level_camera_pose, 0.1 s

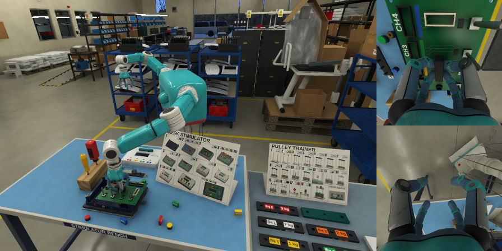R -515 477 1652, 2 100 0, 43 0 -90, 61, tips 0 -37 123, 37 0 123, 0 37 123, -37 0 123. L -335 693 731, 0 100 1, 54 1 -84, 19, tips 0 16 120, 17 0 121, 0 -17 121, -17 0 121. Base. Camera 800, -1 45 89, 100 2 0
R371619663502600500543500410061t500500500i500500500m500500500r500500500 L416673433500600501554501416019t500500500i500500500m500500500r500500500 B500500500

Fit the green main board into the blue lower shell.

R371619663501600500543500410061i500500501r499500500 L416675433499600501554501416005t500475482i463500467m500537466r537500466
